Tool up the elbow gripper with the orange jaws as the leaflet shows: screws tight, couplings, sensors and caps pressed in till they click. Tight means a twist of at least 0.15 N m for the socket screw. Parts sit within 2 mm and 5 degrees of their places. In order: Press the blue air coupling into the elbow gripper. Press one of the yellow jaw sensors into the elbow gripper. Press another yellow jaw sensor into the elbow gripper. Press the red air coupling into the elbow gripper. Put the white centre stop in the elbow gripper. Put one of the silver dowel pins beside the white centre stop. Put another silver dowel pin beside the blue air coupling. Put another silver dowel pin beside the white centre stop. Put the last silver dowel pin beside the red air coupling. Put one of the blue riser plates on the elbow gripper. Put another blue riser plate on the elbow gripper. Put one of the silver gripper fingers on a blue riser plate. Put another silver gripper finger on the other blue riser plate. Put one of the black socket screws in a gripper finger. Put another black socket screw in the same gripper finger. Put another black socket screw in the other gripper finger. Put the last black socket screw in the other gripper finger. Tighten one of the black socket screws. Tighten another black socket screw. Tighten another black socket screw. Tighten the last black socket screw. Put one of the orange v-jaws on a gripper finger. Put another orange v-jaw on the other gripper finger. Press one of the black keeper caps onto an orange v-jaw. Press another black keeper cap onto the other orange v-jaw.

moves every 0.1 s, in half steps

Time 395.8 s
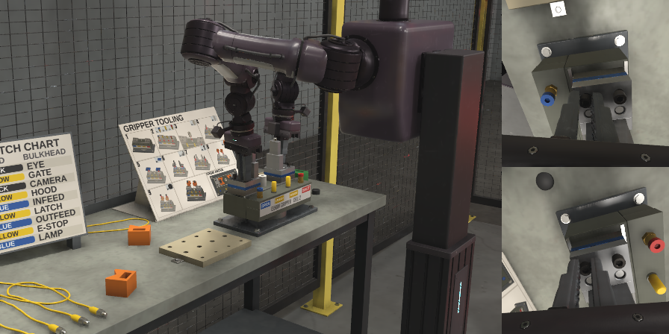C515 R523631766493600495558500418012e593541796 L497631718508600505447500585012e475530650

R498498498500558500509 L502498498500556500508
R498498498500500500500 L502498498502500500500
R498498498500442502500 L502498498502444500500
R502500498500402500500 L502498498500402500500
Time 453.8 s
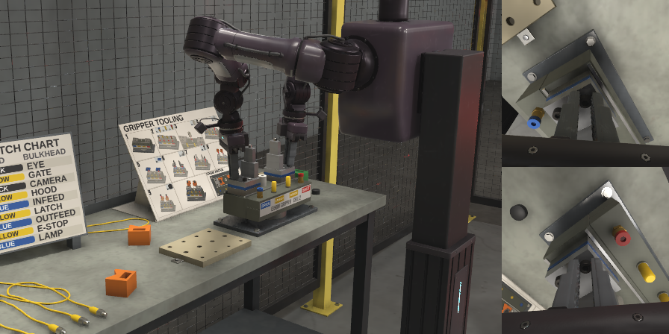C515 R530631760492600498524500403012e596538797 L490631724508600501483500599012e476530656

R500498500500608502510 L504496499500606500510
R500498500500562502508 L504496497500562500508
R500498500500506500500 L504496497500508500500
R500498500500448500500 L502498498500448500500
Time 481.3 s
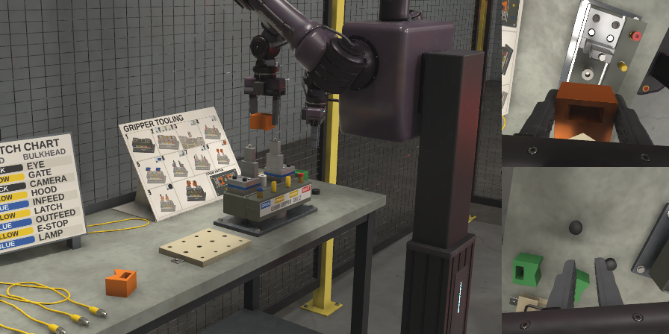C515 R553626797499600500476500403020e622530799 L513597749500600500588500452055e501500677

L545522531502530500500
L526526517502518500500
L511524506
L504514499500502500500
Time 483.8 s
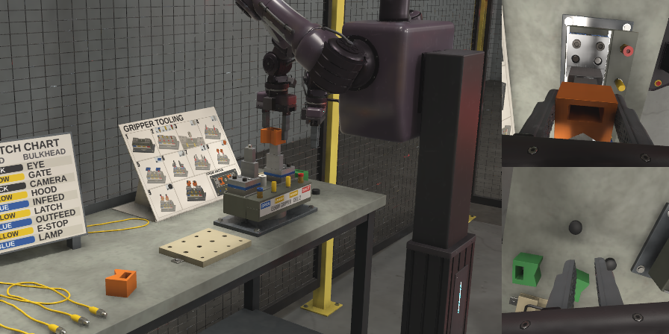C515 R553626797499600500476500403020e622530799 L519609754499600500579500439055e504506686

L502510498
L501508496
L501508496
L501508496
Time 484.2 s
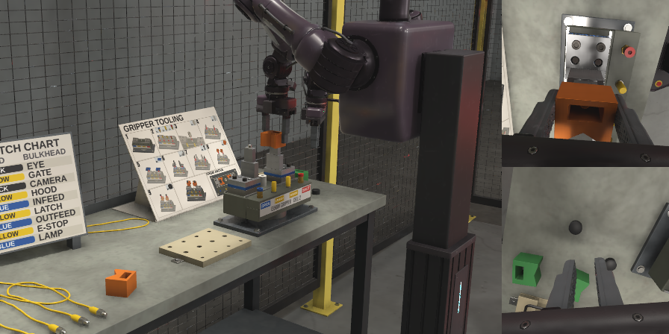C515 R553626797499600500476500403020e622530799 L519612754499600500579500439055e504508686

L501508496
L501508496
L502508498
L502508498
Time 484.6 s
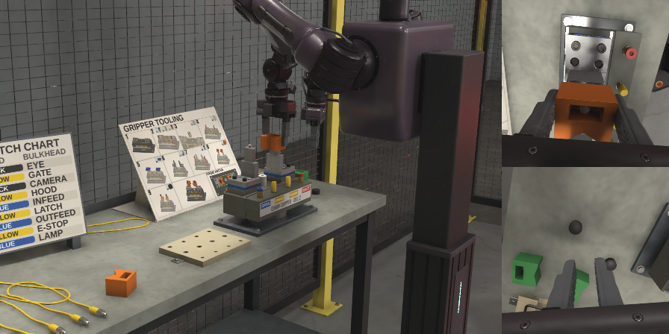C515 R553626797499600500476500403020e622530799 L519614754499600500579500439055e504509687

L501508496
L501508496
L501510496
L501510496
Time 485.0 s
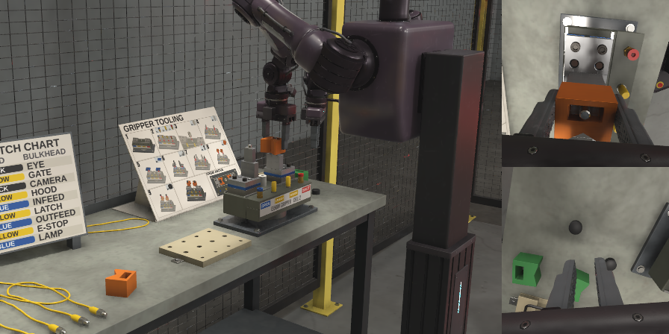C515 R553626797499600500476500403020e622530799 L519616754499600500579500439055e503510688

L501508496
L501508496
L501508496
hold
hold
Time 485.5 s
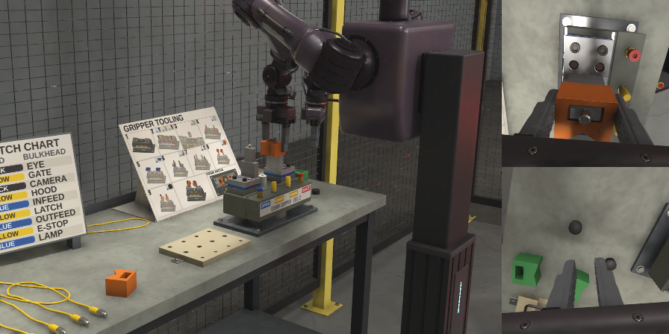C515 R553626797499600500476500403020e622530799 L519618754500600500579500439055e503511688

L502498498
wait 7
L501498496500500500515
hold
hold
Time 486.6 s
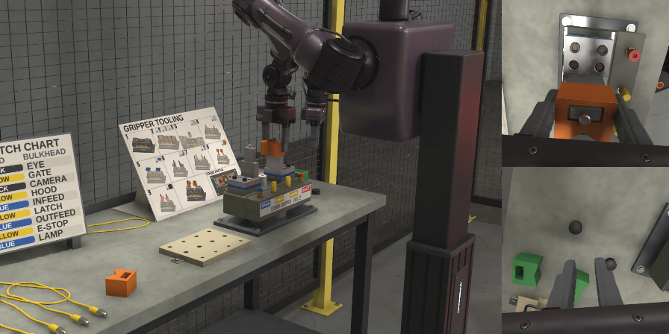C515 R553626798499600500476500403020e622530799 L519618754500600500579500439055e503512688

hold
hold
hold
hold
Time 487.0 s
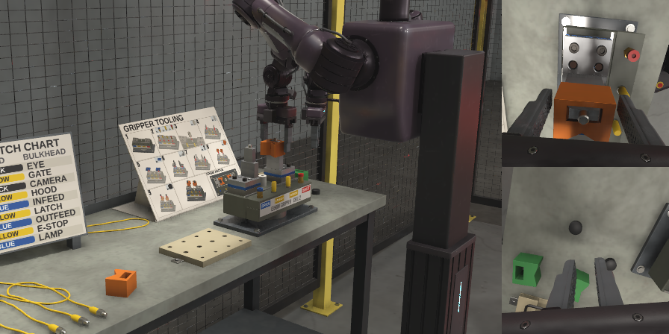C515 R553626797499600500476500403020e622530799 L520618754500600500579500439070e503511688

L500488498
L500472498502500500506
L499448494502498500500
L496426489500494500500
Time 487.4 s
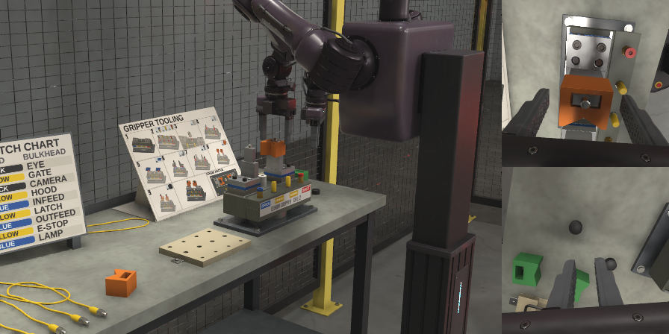C515 R553626798499600500476500403020e622530799 L519610753500600500580501440076e503508686

L485426477500490500500
L469442461500486500500
L451472443498480500500
L436502428500476498500
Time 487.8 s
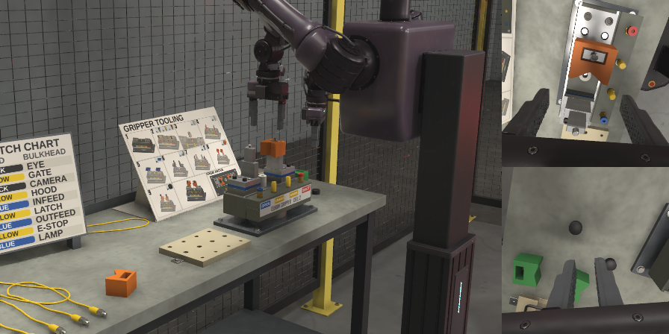C515 R553626797499600500476500403020e622530799 L511600744499600500587501451076e499501676

L427522417500472498500
L427530415500468500500
L431532414500464500500
L435532414498464500500e466514434
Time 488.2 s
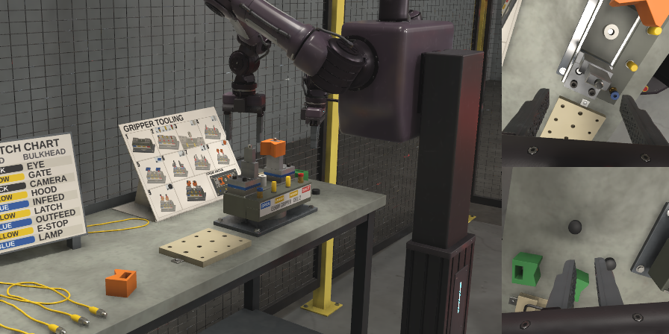C515 R552626797499600500476500403020e622530799 L494607726500600500597500475076e487504659

L435530414498462502500
L437530415500460502500e464534424
L439532413500460500500e462550418
L439532413500460500500e468556417
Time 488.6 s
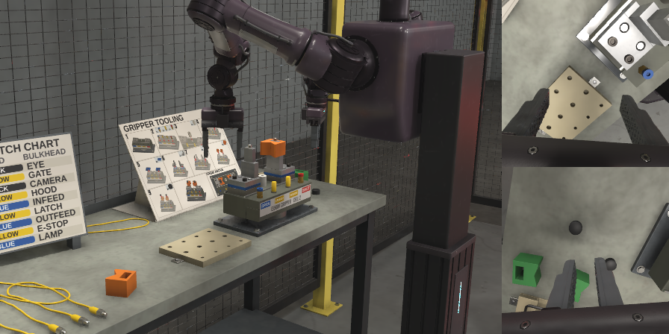C515 R553626797499600500476500403020e623530799 L480614707500600500600500505076e480511641

L441532412500458500500e481546418
L444532409500458500500
L449530411500458500500e496544423
L449530413500458500500e501548424
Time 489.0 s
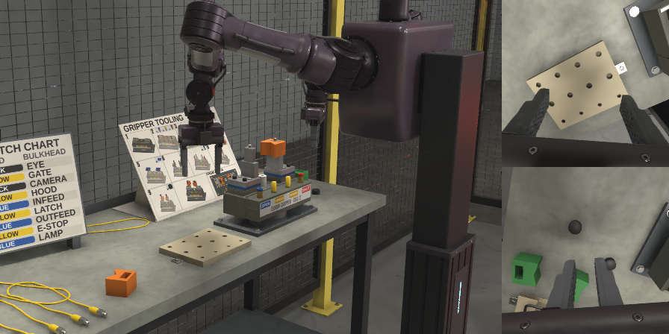C515 R552625797499600500476500403020e623530799 L468621688500600500593500537076e477521622

L448530409498458500500
L450530406498458502500
L452530408500458502500
L454532407500458500500e521542436
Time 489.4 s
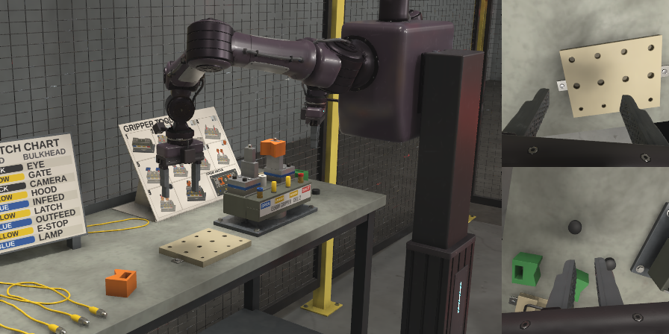C515 R552625797499600500476500403020e622530799 L456628668500600500576500565076e480529605

L456532405500460500500
L456532405500460500500
L457530403498462500500
L461530400498464500500
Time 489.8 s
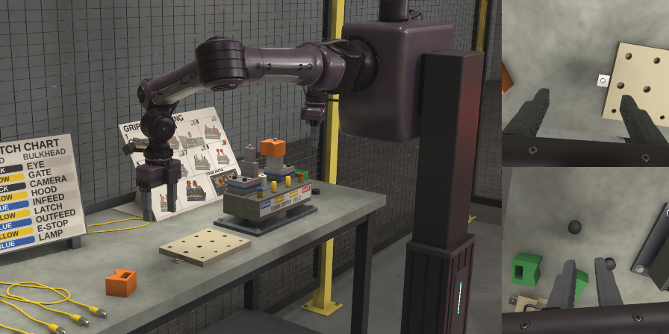C515 R552625797499600500476500403020e622530799 L446636646500600500553500585076e487537593

L463532400500466502500e523528464
L463532400500466502500e521524473
L465532399498470500500
L468530405498474500500
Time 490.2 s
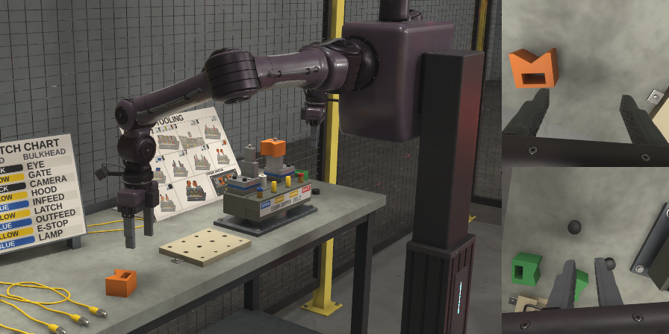C515 R552625797499600501476500403020e622530799 L438642626500600500533500594076e492542586

L472528416500478502500
L477528431500484502500
L486526452500490502500
L492524471498494500500
